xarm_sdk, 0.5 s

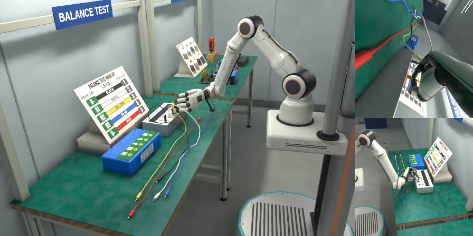R 702 -80 102, 97 9 -23, -8 99 8, 0, tips 24 54 155, 26 78 157, 9 64 89, -14 61 79, -31 59 72. Base. Camera 229 1411 756, 26 -87 -42, -96 -26 -5
arm.set_servo_cartesian([701.5, -80.1, 102.3, 159.6, 76.1, 164.6])
arm.set_gripper_position(0)
arm.move_thumb(23.7, 53.8, 154.7)
arm.move_index(25.9, 78.1, 157.2)
arm.move_middle(9.4, 64.2, 88.8)
arm.move_ring(-14.1, 61.0, 79.2)
arm.move_little(-30.9, 59.1, 72.1)
base.move(0.0, 0.0, 0.0)

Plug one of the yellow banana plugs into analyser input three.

arm.set_servo_cartesian([700.9, -80.5, 93.8, 159.7, 76.1, 164.7])
arm.move_thumb(26.7, 71.4, 145.7)
arm.move_index(29.9, 60.2, 146.3)
arm.move_middle(9.4, 63.6, 89.6)
arm.move_ring(-14.4, 61.6, 79.2)
arm.move_little(-30.4, 59.0, 72.3)
